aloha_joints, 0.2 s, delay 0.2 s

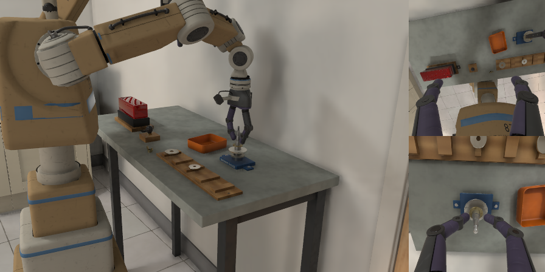R joints 113 7 -127 62 -68 34 48, 503 -206 82, 0 0 -100, -12 99 0, 26, tips 0 -22 146, 0 21 147. L joints 156 -14 -143 65 -50 83 -101, 401 81 345, 0 0 -100, 0 -100 0, 126, tips 0 75 146, 0 -74 147. Torso joints 444. Base. Camera -38 -1162 437, 39 87 -31, 91 -41 1
[2.725, -0.248, -2.502, 1.138, -0.871, 1.457, -1.763, 1.00, 0.000, 0.075, 0.146, 0.000, -0.074, 0.147, 1.967, 0.130, -2.220, 1.084, -1.193, 0.588, 0.833, 0.21, 0.000, -0.022, 0.146, 0.000, 0.021, 0.147, 0.444, 0.000, 0.000, 0.000]

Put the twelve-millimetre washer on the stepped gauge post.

[2.725, -0.248, -2.501, 1.138, -0.872, 1.457, -1.763, 1.00, 0.000, 0.075, 0.146, 0.000, -0.074, 0.147, 2.019, 0.191, -2.164, 1.209, -1.230, 0.552, 0.876, 0.43, 0.000, -0.036, 0.146, 0.000, 0.035, 0.147, 0.444, 0.000, 0.000, 0.000]
